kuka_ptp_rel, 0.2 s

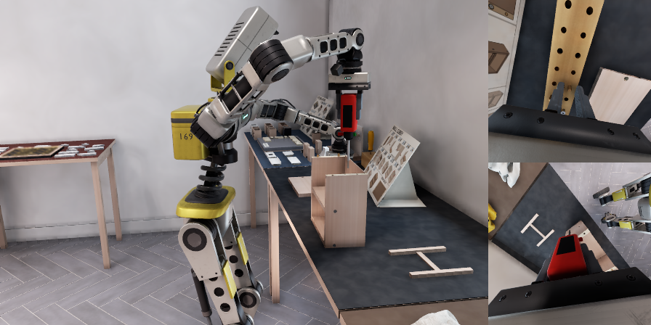R joints 135 28 -112 84 -52 96 154, 443 -139 1240, 1 0 -100, -97 23 -1, 42. L joints 66 69 -85 76 86 -71 -66, 439 477 864, 0 0 -100, -96 -28 0, 22. Torso joints 463. Base. Camera 380 -1414 1432, -19 95 -25, 98 18 -3

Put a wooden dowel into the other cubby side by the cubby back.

R: GRIP(32.0)
L: PTP_REL {A1 -0.01, A2 -0.05, A3 0.01, A4 -0.09, A5 0.02, A6 -0.03, A7 -0.02}
L: GRIP(0.0)
